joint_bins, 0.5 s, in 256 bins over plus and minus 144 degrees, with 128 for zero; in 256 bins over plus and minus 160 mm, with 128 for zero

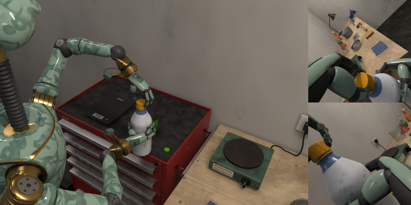R joints 57 1 85 91 -36 57 5, 424 185 172, 30 95 0, 95 -30 0, 77, tips 12 -8 103, 17 83 106, 2 80 106. L joints 153 51 40 100 -52 -52 -7, 422 192 273, 0 0 -100, -79 62 0, 29, tips 13 -18 104, 18 -60 105, 3 -61 105. Torso joints 835. Camera 287 -627 867, 18 79 -58, 98 -21 2

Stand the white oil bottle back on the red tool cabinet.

128 128 128 128 128 128 128 196 128 128 128 128 128 128 128 128 128 124 129 131 124 132 125 118 43 128 126 126 128 129 127 128 129 128 128
